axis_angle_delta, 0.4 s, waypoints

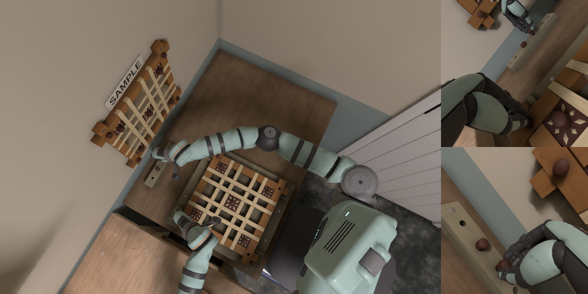R 727 -31 51, 4 1 -100, 98 17 4, 9, tips 12 27 105, 18 50 107, 4 47 105. L 541 120 60, 8 -1 -100, -99 13 -8, 0, tips 12 -34 104, 18 -42 105, 3 -41 105. Base. Camera 410 89 1091, 13 -25 -96, -88 -48 0

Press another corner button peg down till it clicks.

right position: -2.6 0.9 3.5; rotation: -0.03 0.01 1.00 2.8; gripper: 0.0; thumb: 0.1 0.4 -0.1; index: 0.0 -0.5 -0.2; middle: 0.0 -0.2 0.0
left position: 0.9 0.5 1.0; rotation: -0.19 0.98 -0.09 0.2; thumb: 0.1 -0.3 -0.1; index: -0.1 0.3 -0.1; middle: 0.0 0.0 0.0
base: 0.0 0.0 0.0
